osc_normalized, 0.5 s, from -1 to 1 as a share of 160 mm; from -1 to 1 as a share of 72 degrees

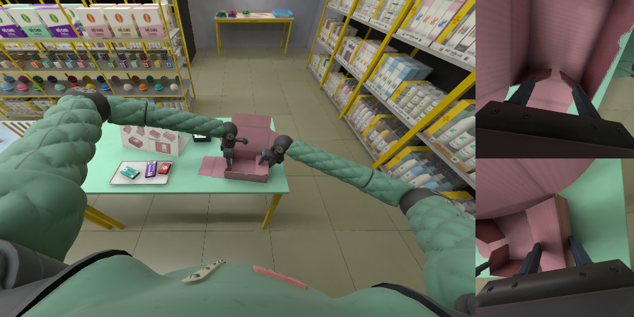R 705 -90 72, 14 28 -95, 2 -96 -28, 52. L 711 112 88, 0 0 -100, -100 3 0, 72. Base. Head 6 50. Camera 138 7 792, 63 7 -77, 10 -99 0

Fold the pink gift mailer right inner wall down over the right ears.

[0.016, -0.041, -0.226, -0.203, -0.190, -0.055, 0.40, 0.000, 0.001, 0.000, 0.000, 0.000, 0.000, -0.32, 0.000, 0.000, 0.000, 0.000, 0.000]
